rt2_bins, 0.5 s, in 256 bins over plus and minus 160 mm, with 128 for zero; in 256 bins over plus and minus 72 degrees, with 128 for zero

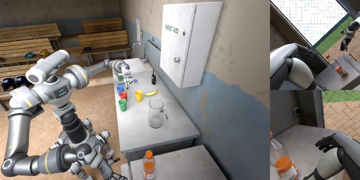R 752 -102 166, 41 63 -66, 84 -54 0, 81, tips 12 -11 103, 17 89 104, 3 90 105, -11 90 102, -24 88 86. L 498 312 315, 45 -45 -77, -53 56 -64, 81, tips 12 11 103, 20 -89 104, 6 -90 105, -8 -34 55, -18 -33 50. Camera 993 -264 820, -49 66 -57, 83 56 -7

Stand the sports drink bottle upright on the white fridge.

0 130 128 127 128 128 128 0 128 128 128 128 128 128 128 128 128 128 128 128 128 128 128 128 128 128 128 128 128 0 128 128 128 128 128 128 128 128 128 128 128 128 128 128 128
